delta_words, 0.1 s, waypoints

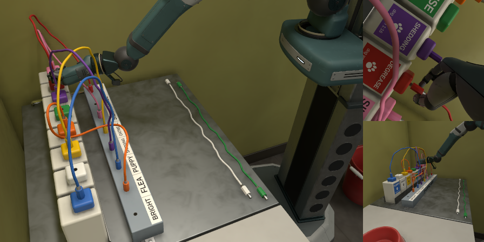R -393 523 866, -85 19 49, -50 -1 -87, 9, tips 14 30 124, 17 64 125, 7 44 67. Base. Camera 726, 1 64 77, 100 -1 0

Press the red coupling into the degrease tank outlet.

R left 2 up 10 away 1 tipnear 5 cw 2 tipright 9 open 1t501499501i499500500m500500506 B500500500
